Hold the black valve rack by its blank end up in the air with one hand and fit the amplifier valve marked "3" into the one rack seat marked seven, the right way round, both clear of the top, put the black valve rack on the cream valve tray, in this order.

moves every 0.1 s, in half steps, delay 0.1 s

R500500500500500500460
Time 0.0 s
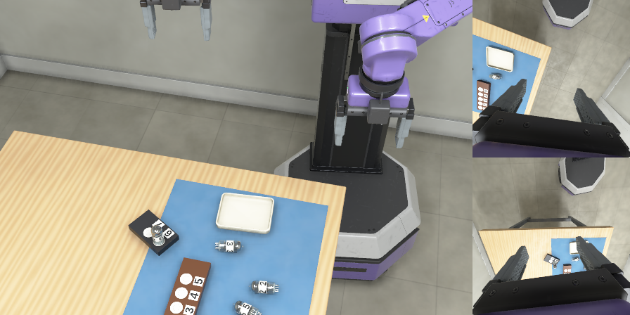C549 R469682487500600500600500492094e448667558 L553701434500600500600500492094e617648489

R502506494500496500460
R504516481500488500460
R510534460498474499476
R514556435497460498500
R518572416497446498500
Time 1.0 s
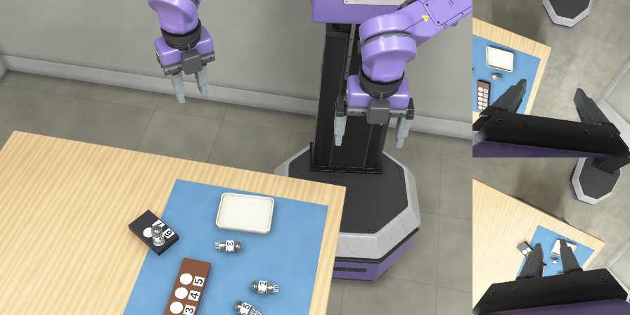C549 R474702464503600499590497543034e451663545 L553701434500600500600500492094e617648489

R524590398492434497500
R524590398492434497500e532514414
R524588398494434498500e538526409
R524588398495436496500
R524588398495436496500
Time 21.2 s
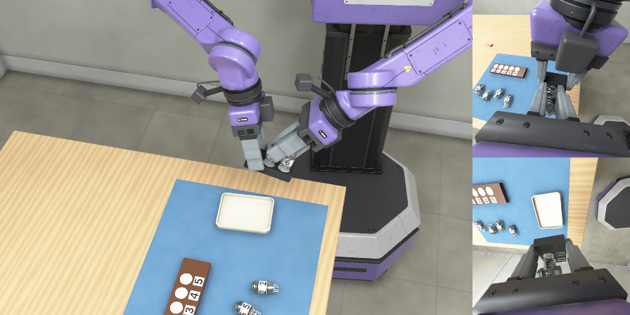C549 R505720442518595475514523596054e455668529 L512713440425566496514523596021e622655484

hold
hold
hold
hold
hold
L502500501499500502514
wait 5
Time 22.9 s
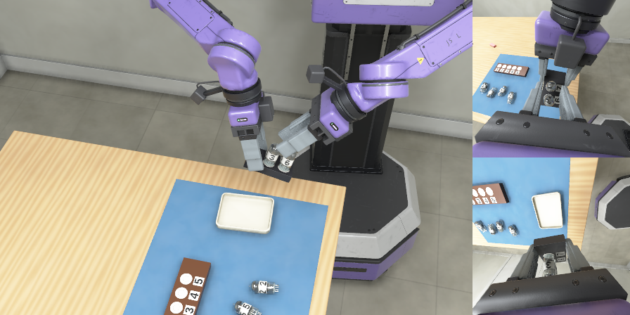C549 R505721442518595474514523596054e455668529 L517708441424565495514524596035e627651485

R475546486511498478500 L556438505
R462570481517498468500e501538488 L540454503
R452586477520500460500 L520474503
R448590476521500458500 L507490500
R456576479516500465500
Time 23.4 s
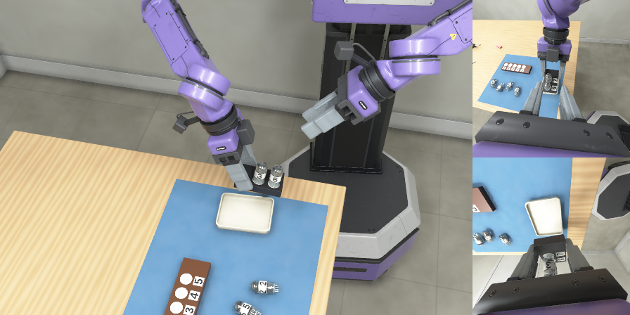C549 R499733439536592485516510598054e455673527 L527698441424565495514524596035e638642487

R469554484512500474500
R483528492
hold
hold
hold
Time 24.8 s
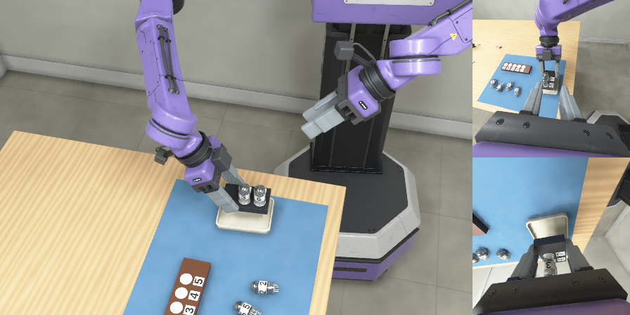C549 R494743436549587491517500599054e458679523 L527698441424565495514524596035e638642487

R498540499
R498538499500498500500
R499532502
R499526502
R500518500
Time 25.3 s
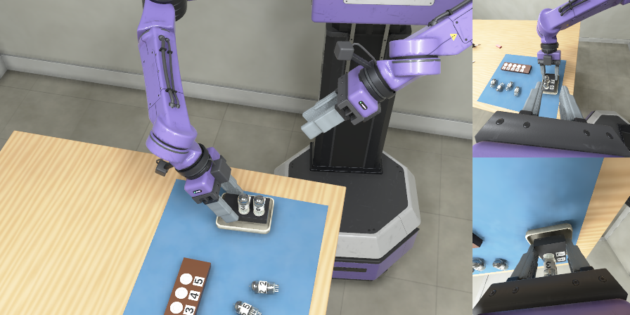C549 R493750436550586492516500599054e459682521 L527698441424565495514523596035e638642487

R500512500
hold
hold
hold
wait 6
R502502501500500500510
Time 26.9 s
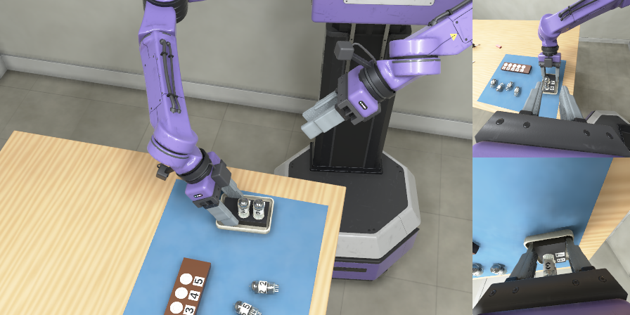C549 R493753436550586492516500599057e459683521 L527698441424565495514524596035e638642487

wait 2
R500494500
R500488500
R498474499
R497460500
R492440501e493486510
R488422503
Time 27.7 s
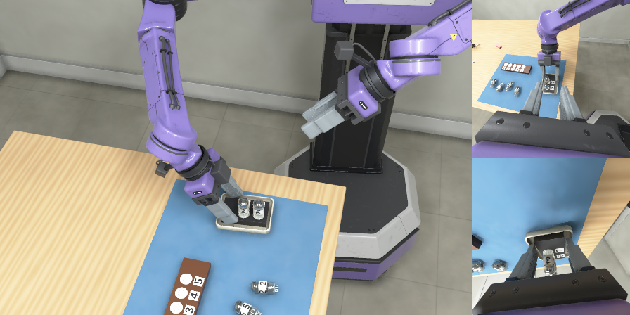C549 R493750436550586492516500599057e459681521 L527698441424565495514523596035e638642487

R488408503
R490404503
R494416501
R497436500
R500464500
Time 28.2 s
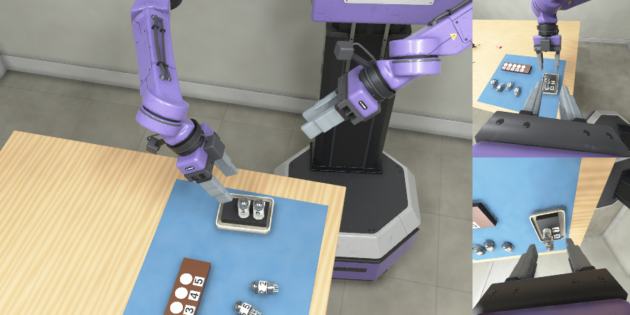C549 R491732436549587492516500599057e457676524 L527698441424565495514524596035e638642487

hold
R500496500
hold
hold
hold
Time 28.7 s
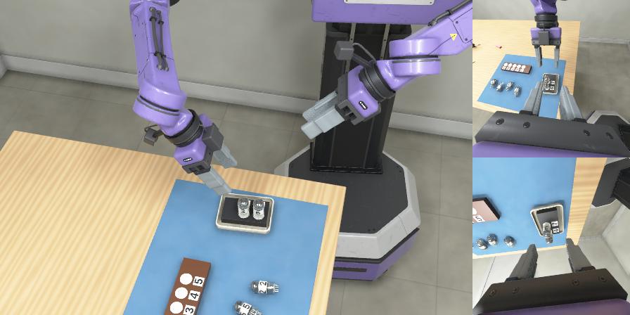C549 R491728436550586492516500599057e457674524 L527698441424565495514523596035e638642487

hold
hold
hold
hold
hold
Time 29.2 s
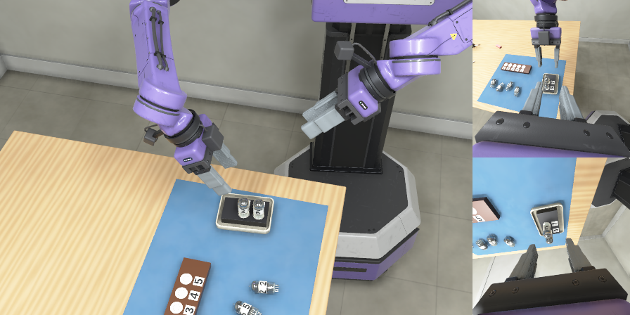C549 R491728436550586492516500599057e457674524 L527698441424565495514524596035e638642487

done
